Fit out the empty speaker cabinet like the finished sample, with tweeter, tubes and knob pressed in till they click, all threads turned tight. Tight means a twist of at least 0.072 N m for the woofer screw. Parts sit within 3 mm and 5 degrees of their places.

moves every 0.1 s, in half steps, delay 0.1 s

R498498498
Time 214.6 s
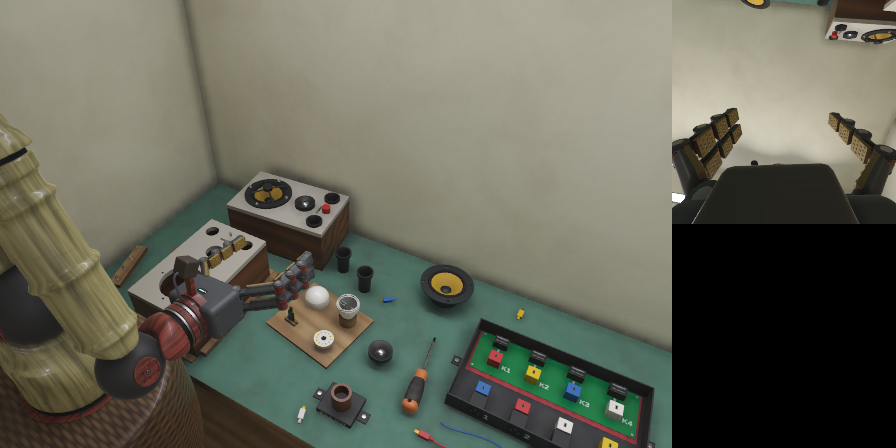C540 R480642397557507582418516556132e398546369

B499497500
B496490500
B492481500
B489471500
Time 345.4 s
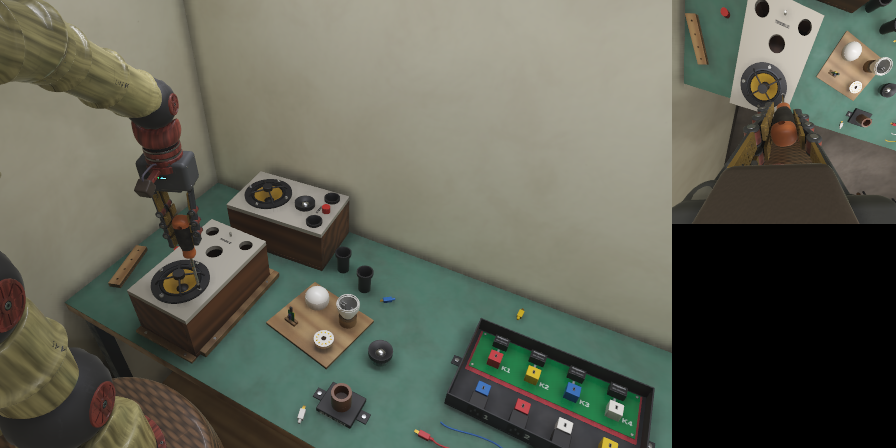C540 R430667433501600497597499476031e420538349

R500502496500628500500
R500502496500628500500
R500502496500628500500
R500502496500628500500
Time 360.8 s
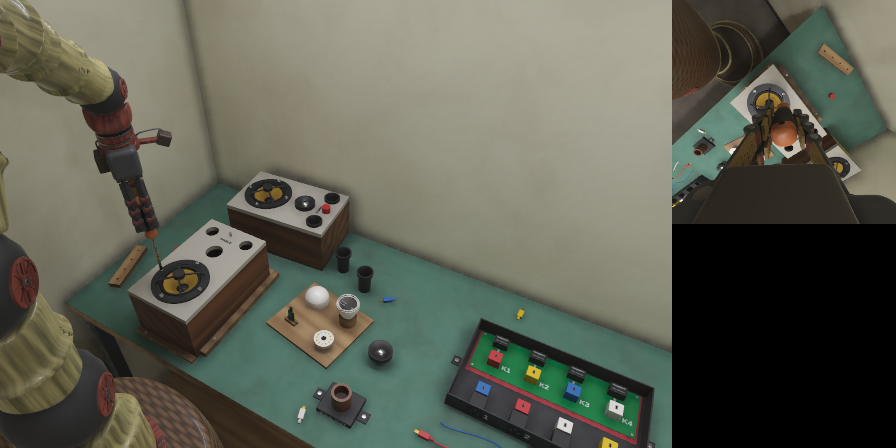C540 R406666448501600501460500592031e415541359

R500502496500548500500
R500502496500596500500
R500502496500620500500
R500502496500622500500
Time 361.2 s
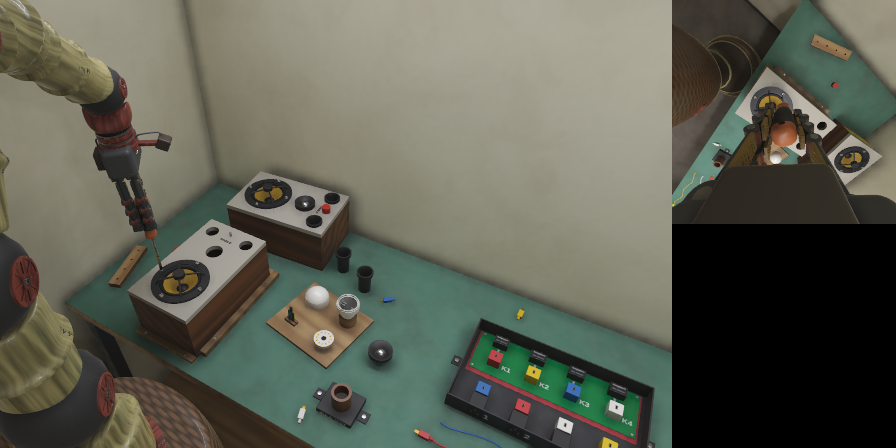C540 R406666448502600500490500600031e415541359

R500502496502622500500
R500502496502622500500
R500502496502622500500
R500502496500622500500
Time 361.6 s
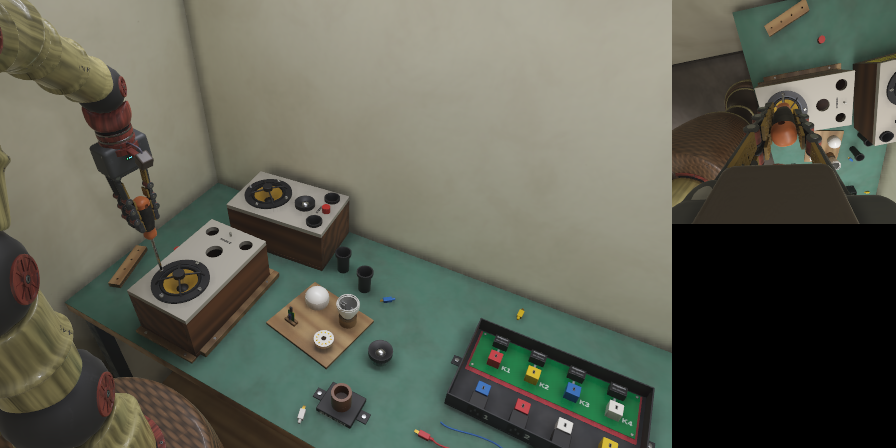C540 R406666447502600498576499565031e414541360

R500502496500622500500
R502502496502622500500
R502502496502622500500
R500502496502622500500
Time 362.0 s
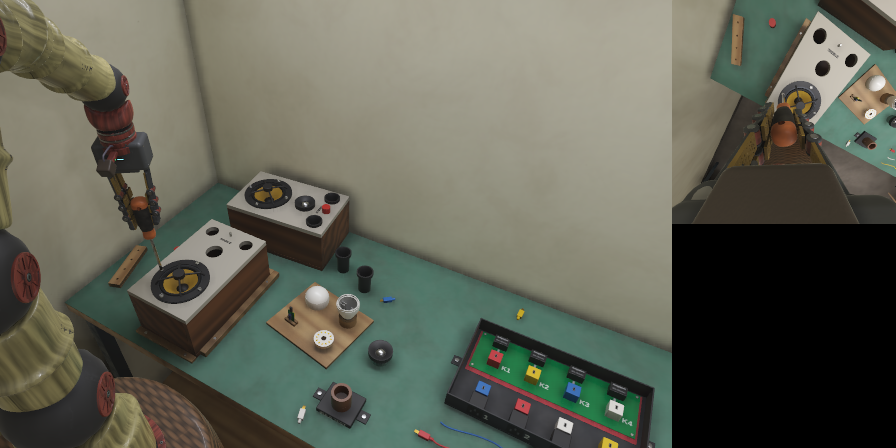C540 R406666448501600496600499495031e415541361

R500502496500622500500
R500502496500622500500
R500502496500622500500
R500502496500622500500
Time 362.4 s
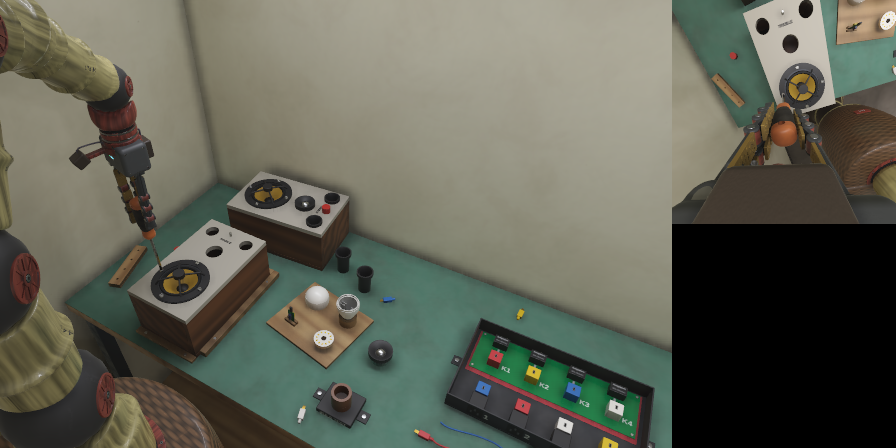C540 R406667448499600496553498415031e415541361

R500502496502622500500
R500502496500622498500
R500502496500622498500
R500502496500622500500
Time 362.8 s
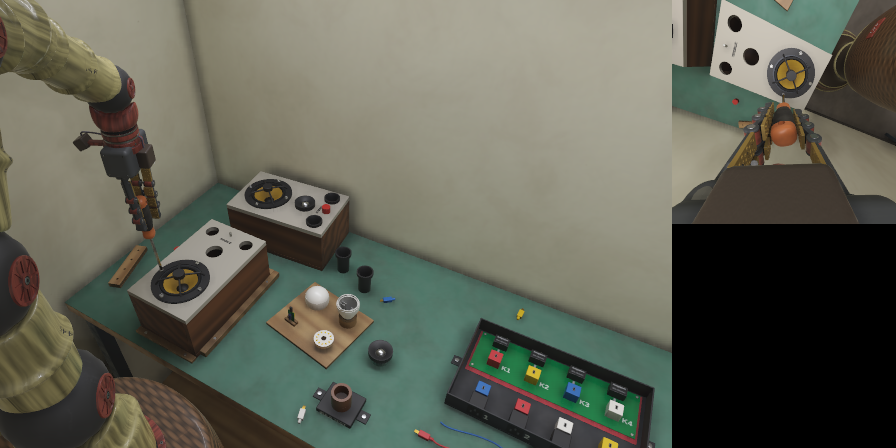C540 R406667448498600498471497404031e415541360

R500502496500622500500
R500500496500614500500
R500494496500574498500
R500490496500524498500
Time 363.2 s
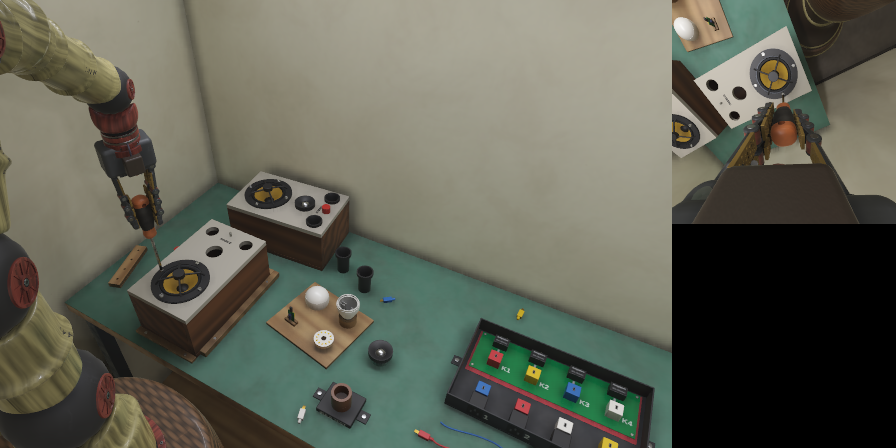C540 R406667448498600500414498448031e415541359

R500488496500460500500
R500490496502410500500
R500494496502384500500
R500496496500380500500
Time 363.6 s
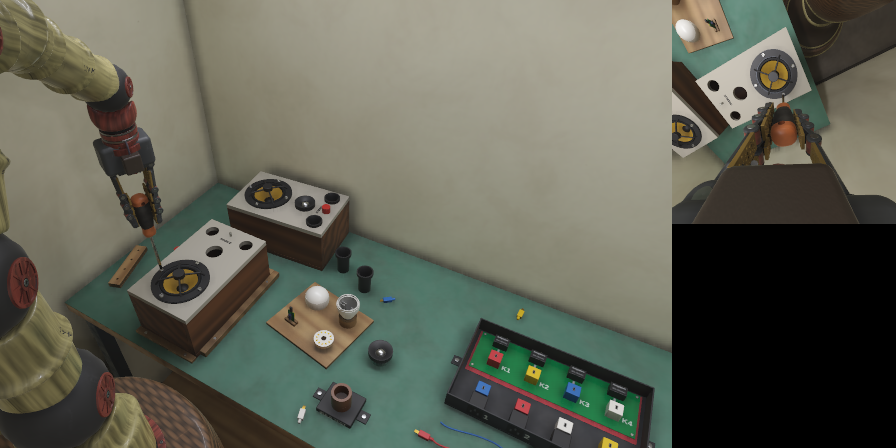C540 R406665448498600500425498433031e415540358

R500498496500380500500
R500498498500382500500
R500496496500382500500
R500494496500380500500
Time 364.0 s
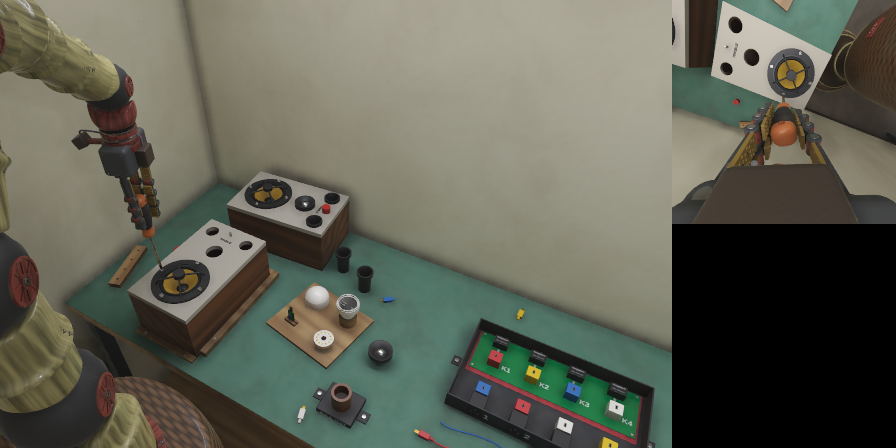C540 R406666447498600498501498400031e415541359

R502496496500380500500
R502496498500380500500
R500496498500380500500
R500496498500380500500
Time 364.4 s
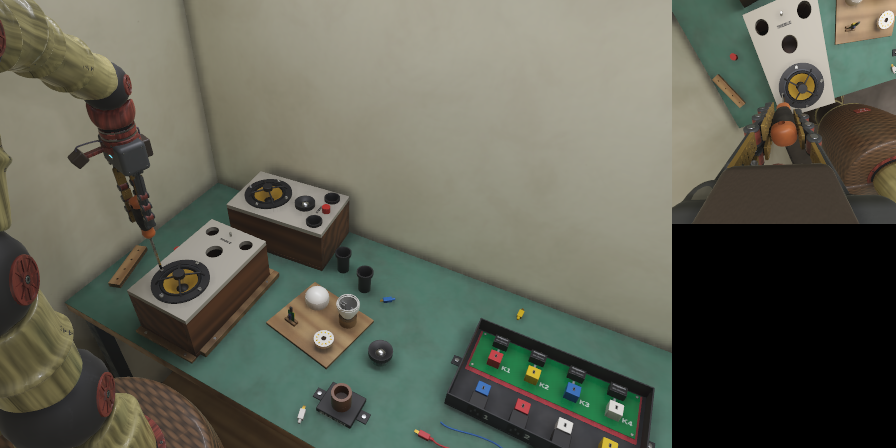C540 R406666447500600497583498444031e415541360

R500496496500380500500
R502496496500382500500
R502496496500382500500
R500496498500380502500
